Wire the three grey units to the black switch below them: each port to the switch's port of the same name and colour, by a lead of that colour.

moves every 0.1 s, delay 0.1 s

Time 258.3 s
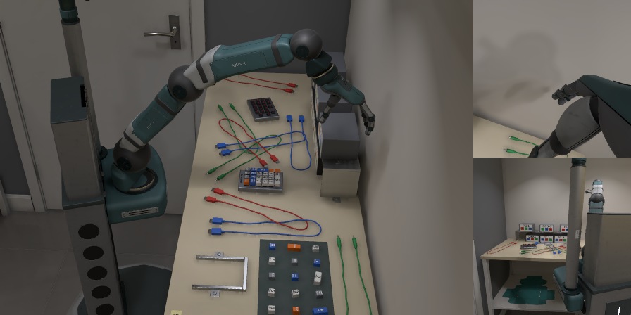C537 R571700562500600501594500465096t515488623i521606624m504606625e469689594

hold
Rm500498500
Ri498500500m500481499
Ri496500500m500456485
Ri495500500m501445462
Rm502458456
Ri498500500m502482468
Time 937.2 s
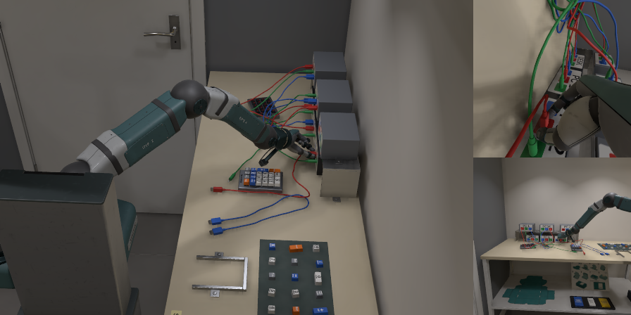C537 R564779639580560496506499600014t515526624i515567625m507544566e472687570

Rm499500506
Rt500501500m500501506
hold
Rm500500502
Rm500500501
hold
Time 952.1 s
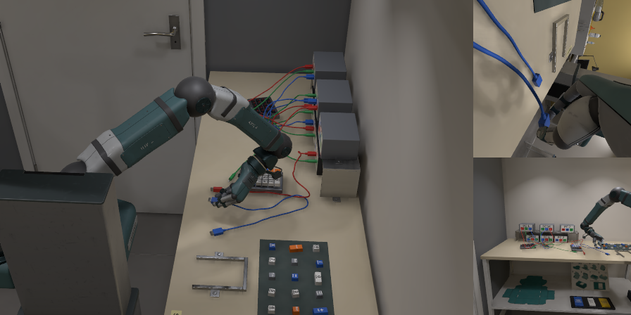C537 R489772573422559518482506402008t515530624i515561625m506545564e476677557

R513489512524487496500
R515487514526484495500
R516487515526482494500
R516487515526480493500
R516488515525478493500
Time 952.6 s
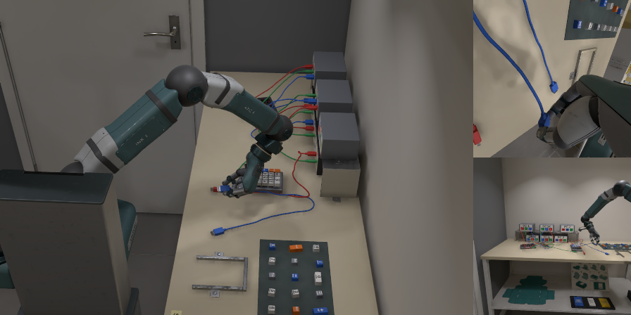C537 R496767580421557522509547412008t515530624i515561625m506545564e472668555

R516489516524477492500
R516491517522476491500t501510497i501491497m500500499
R515492517521476490500t501509498i501492498
R514493517519475490500t501511497i502490497
R513493517518474489500t501512497i502487496
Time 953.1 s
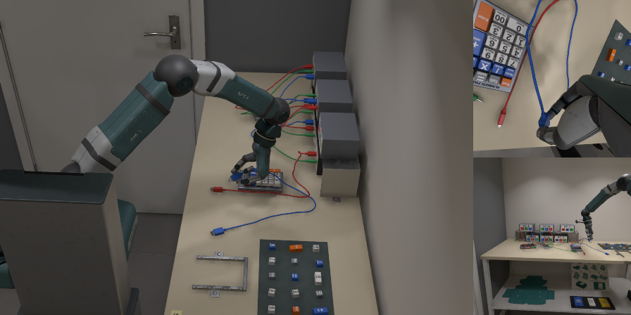C537 R505762588423563511552572454007t515531624i515561626m506545563e466659553

R513493517516473489500t501514496i502485495
R513493517515473488500t501516495i502484494
R513493517514472487500t502517495i503482494
R512493517513472486500t502518494i503481493
R511494518511472485500
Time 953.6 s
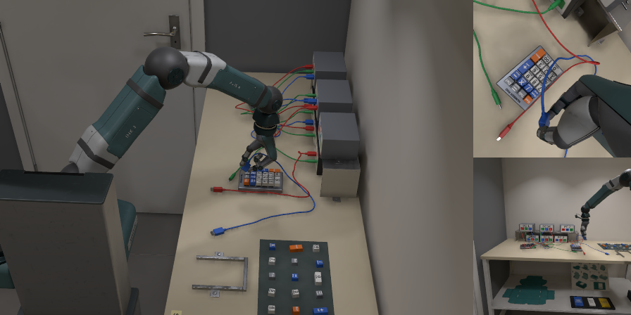C537 R512759597437578493577563505007t515531624i515560626m506545563e460654552

R511495519510472485500i503482493
R512496520508472484500
R512498522507472483500
R511500523506472482500
R511502525505473482500
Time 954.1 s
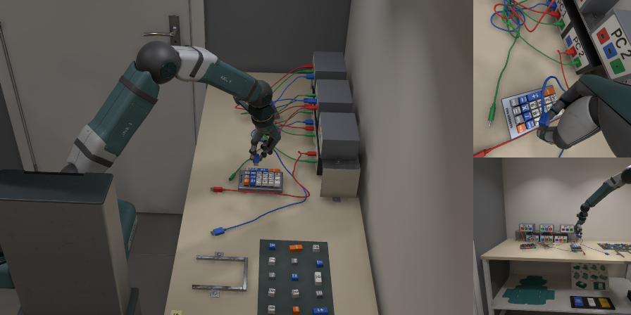C537 R519758606465592482578539548006t515531624i515560626m506545563e457652552

R512503526505473481500
R512504527504474480500
R511505526503475479500
R511506526502475478500
R512506526501476476500
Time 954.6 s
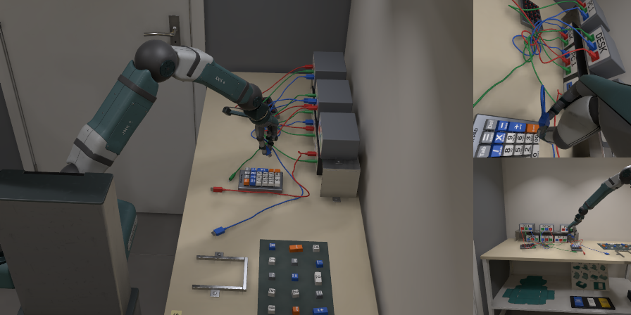C537 R528760620513597482552509585006t515531624i515560626m506545563e455653557

R512506527501476475500
R512507527500478475500
R515510529499479474500
R518514531499481474500
R523519534499485478500
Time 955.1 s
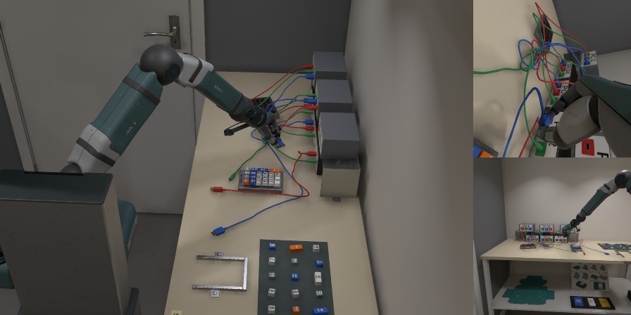C537 R536763633555583493519496598006t515531624i515560626m506545563e457658562

R528523535499489482500
R531527532499493486500
R530528527499495490500
R524525517500498494500
R518520508
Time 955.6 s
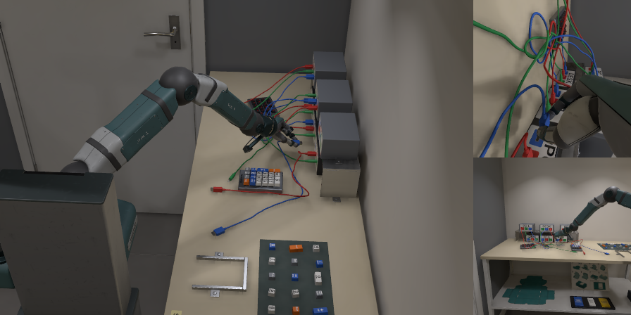C537 R551775649575566501503496600006t515531624i515560626m506545563e466678572

R510512502501501500500
Rt501513496i502486495
Rt500508498i501491497
R500499500
R501500500
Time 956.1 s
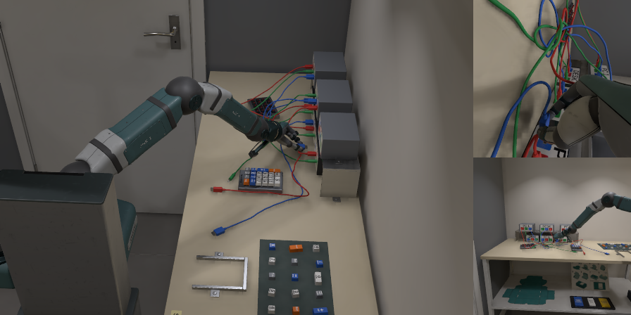C537 R555779650576565501504495600007t515531624i515561626m506545563e469686574

R504500500500500499500t501509498
R507500499500500497500
R508500499500499496500
R508501499500499496500
R508501500500500497500
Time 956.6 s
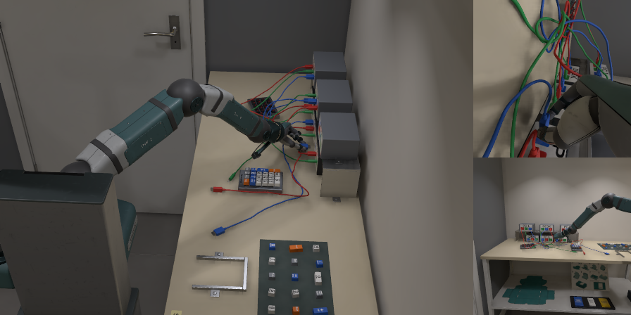C537 R558779650578562501503495600008t515530624i515560625m506545563e469688574

R508501500500500497500
R505500500
hold
R500500500
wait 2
R501499500
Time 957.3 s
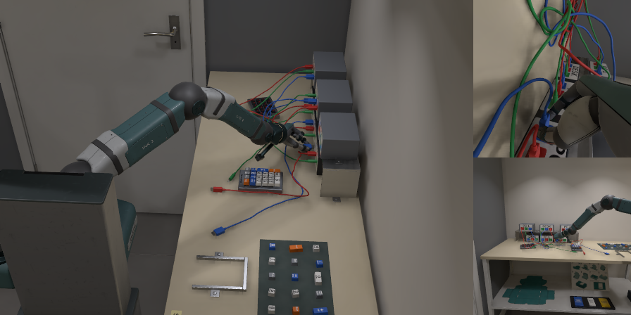C537 R560779650580560501502495600008t515530624i515560625m506545563e470690574

hold
R502499500
R503500500
R504500500
R503500500
